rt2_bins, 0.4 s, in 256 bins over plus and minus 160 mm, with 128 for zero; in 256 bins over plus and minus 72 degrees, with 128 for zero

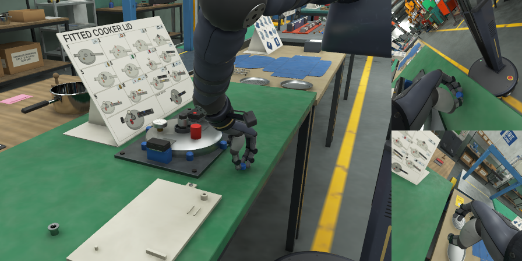R 419 -436 312, 0 0 -100, 100 0 0, 40, tips 15 19 124, 24 75 125, 6 74 125, -10 40 66, -21 39 60. L 229 286 21, 0 0 -100, 21 98 0, 9, tips 15 -34 124, 25 -59 125, 6 -58 124, -9 -41 58, -21 -40 53. Camera -139 1005 457, 53 -75 -39, -82 -58 -1

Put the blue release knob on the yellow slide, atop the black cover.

0 128 128 128 128 128 128 147 128 128 128 128 128 128 128 128 128 128 128 128 128 128 128 171 91 153 128 128 144 255 128 128 128 128 129 128 128 128 128 127 127 127 128 128 128
